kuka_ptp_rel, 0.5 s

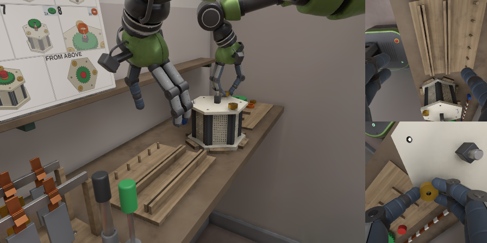R joints -31 33 42 -15 -110 -23, 526 14 141, 3 2 -100, 60 80 4, 14, tips 0 -15 144, 12 16 146, -12 17 146. L joints 36 4 94 35 -76 138, 475 403 202, -3 -21 -98, 99 -14 0, 99, tips 0 59 146, 12 -58 147, -12 -57 147. Torso joints 842. Base. Camera 175 740 351, 55 -75 -36, -81 -58 -3

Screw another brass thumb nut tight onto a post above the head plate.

R: PTP_REL {A1 6.29, A2 -4.84, A3 8.31, A4 34.67, A5 6.29, A6 57.26}
R: GRIP(0.0)
L: PTP_REL {A1 0.00, A2 -0.11, A3 0.19, A4 -0.01, A5 -0.03, A6 0.03}
L: GRIP(99.7)
